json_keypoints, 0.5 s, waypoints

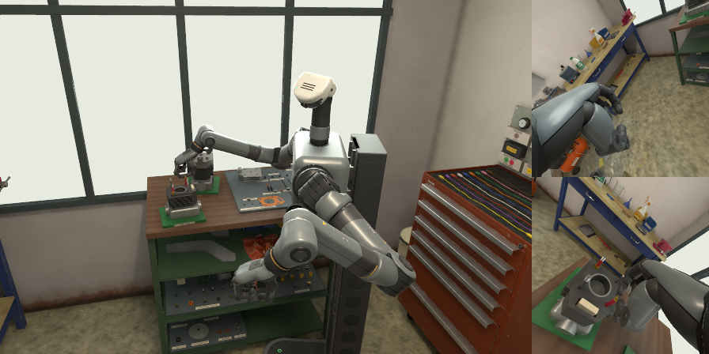R 608 -362 175, 5 -2 -100, 93 37 4, 0, tips 17 33 107, 25 55 108, 6 43 71, -13 41 63. L 220 511 284, 0 0 -100, -98 19 0, 10, tips 18 -28 107, 26 -65 109, 6 -44 75, -13 -40 67. Camera 156 1247 957, 5 -90 -43, -100 -6 2
{"right": {"points": [602.6, -359.5, 295.1, 598.8, -365.2, 174.9, 617.3, -357.9, 175.6], "thumb": [16.7, 33.1, 106.9], "index": [24.6, 54.7, 108.2], "middle": [5.6, 43.5, 71.0], "ring": [-13.2, 40.5, 62.7]}, "left": {"points": [219.6, 511.0, 404.3, 204.9, 513.7, 284.3, 234.4, 507.8, 284.3], "thumb": [17.6, -27.8, 107.4], "index": [25.6, -65.0, 109.0], "middle": [5.6, -43.8, 74.6], "ring": [-13.1, -40.3, 66.7]}}

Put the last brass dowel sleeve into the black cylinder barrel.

{"right": {"points": [602.8, -359.5, 277.9, 598.6, -365.1, 157.7, 617.2, -357.7, 158.4], "thumb": [19.5, 48.7, 99.9], "index": [23.6, 40.7, 99.3], "middle": [5.6, 43.5, 65.1], "ring": [-13.2, 41.0, 58.4]}, "left": {"points": [220.3, 510.7, 404.2, 205.4, 513.4, 284.2, 235.1, 507.6, 284.2], "thumb": [17.6, -27.6, 107.5], "index": [25.4, -65.1, 108.7], "middle": [5.6, -43.9, 74.2], "ring": [-13.1, -40.2, 66.8]}}
